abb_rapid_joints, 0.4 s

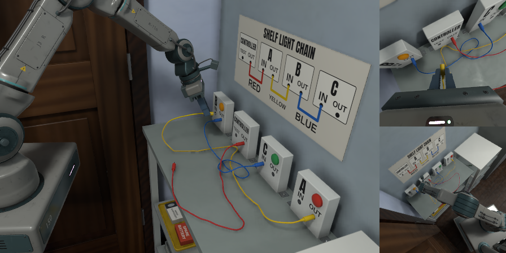R joints -53 39 -21 93 -6 32 49, 580 337 147, 41 -4 -91, -9 -100 0, 11. Torso joints 520. Base. Camera 474 -627 637, 4 87 -49, 100 -5 1
MoveAbsJ [-53.4,39.0,-21.0,93.3,-6.3,32.0,48.8], vmax, fine, tool0;
g_MoveTo 10.9;
Set_torso [520.3];
Set_base [0.0,0.0,0.0];

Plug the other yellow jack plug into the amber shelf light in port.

MoveAbsJ [-55.6,46.0,-15.3,86.3,-7.6,29.4,44.3], vmax, fine, tool0;
g_MoveTo 5.5;
Set_base [-0.1,0.0,0.0];
